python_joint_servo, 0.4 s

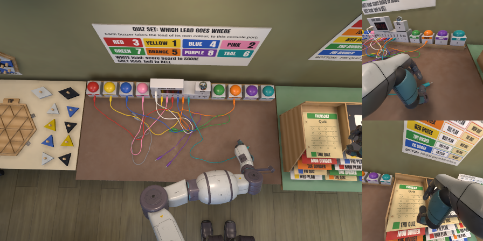R joints 119 74 -90 120 68 -76 77, 659 -353 341, -1 20 -98, 91 -41 -9, 10, tips 24 37 133, 26 80 135, 9 54 92. L joints 76 33 -88 115 12 -85 128, 652 -22 24, 24 -36 -90, -83 -56 0, 10, tips 24 -37 133, 26 -80 135, 9 -54 93. Torso joints 492. Base. Camera 544 339 1236, 22 0 -98, 2 -100 1
right.servo_j([2.076, 1.297, -1.570, 2.103, 1.182, -1.335, 1.338])
right.gripper.move(0.010)
right.move_thumb(0.024, 0.037, 0.133)
right.move_index(0.026, 0.080, 0.135)
right.move_middle(0.009, 0.054, 0.092)
left.servo_j([1.335, 0.573, -1.537, 2.000, 0.210, -1.483, 2.239])
left.gripper.move(0.010)
left.move_thumb(0.024, -0.037, 0.133)
left.move_index(0.026, -0.080, 0.135)
left.move_middle(0.009, -0.054, 0.093)
torso.move(0.492)
base.move(0.000, 0.000, 0.000)

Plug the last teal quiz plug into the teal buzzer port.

right.move_middle(0.009, 0.055, 0.092)
left.servo_j([1.308, 0.528, -1.550, 1.939, 0.171, -1.517, 2.304])
left.move_middle(0.008, -0.055, 0.093)
